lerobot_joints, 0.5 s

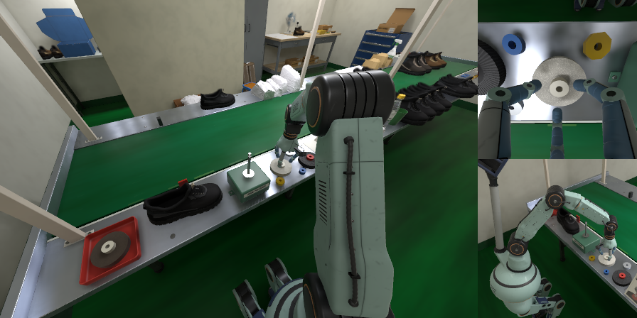R joints 34 27 92 8 52 -98, 423 -296 58, 0 0 -100, 52 86 0, 58, tips 0 -37 146, 32 19 147, -32 18 146. Torso joints 165. Base. Camera 51 169 618, 62 -35 -70, -50 -87 0
{"j1.pos": 34.4, "j2.pos": 26.7, "j3.pos": 91.8, "j4.pos": 8.2, "j5.pos": 52.4, "j6.pos": -97.7, "grip.pos": 41, "thumb_x.pos": 0.0, "thumb_y.pos": -37.0, "thumb_z.pos": 146.1, "index_x.pos": 32.1, "index_y.pos": 18.6, "index_z.pos": 146.5, "middle_x.pos": -31.8, "middle_y.pos": 18.3, "middle_z.pos": 146.3, "t1.pos": 164.9, "forward.pos": 0.0, "left.pos": 0.0, "turn_left.pos": 0.0}

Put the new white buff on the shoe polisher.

{"j1.pos": 34.0, "j2.pos": 27.5, "j3.pos": 92.9, "j4.pos": 8.3, "j5.pos": 50.3, "j6.pos": -97.7, "grip.pos": 35, "thumb_x.pos": 0.0, "thumb_y.pos": -33.0, "thumb_z.pos": 146.1, "index_x.pos": 28.1, "index_y.pos": 16.6, "index_z.pos": 146.5, "middle_x.pos": -27.8, "middle_y.pos": 16.2, "middle_z.pos": 146.3, "t1.pos": 164.9, "forward.pos": 0.0, "left.pos": -0.1, "turn_left.pos": 0.0}
